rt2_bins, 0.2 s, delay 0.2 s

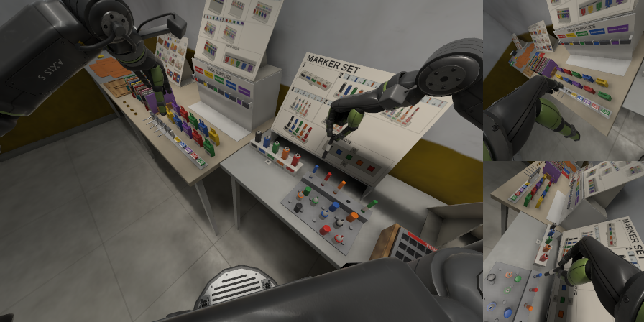R 386 -346 234, -1 0 -100, 94 34 -1, 0, tips 15 35 124, 17 56 126, 6 44 65, -10 41 58, -21 40 53. L 556 98 300, 0 0 -100, -100 0 0, 96, tips 15 12 123, 21 -106 124, 4 -106 125, -13 -107 122, -28 -104 102. Base. Camera 98 -19 525, 64 -14 -75, -21 -98 0

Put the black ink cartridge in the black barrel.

0 165 151 122 129 128 115 255 128 128 128 128 128 128 128 128 128 128 128 128 128 128 128 128 128 128 128 128 128 0 128 128 128 128 128 128 128 128 128 128 128 128 128 128 128 128 128 128
